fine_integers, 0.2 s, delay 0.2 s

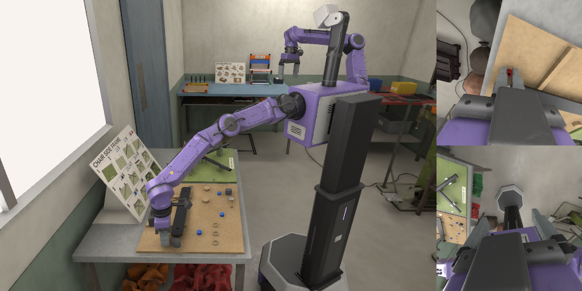R 357 -37 464, 0 0 -100, 0 -100 0, 94. L -56 829 26, 0 0 -100, 95 -32 0, 13. Base. Camera -743 992 702, 80 -43 -41, -47 -88 1
35654,-3728,46365,31414,-2,-5,9400,-5560,82900,2563,25478,18360,-38,1309,0,0,0

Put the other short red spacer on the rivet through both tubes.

35655,-3740,46365,31418,-1,-7,9400,-3253,81124,7614,25488,18364,-36,0,1,-4,-5
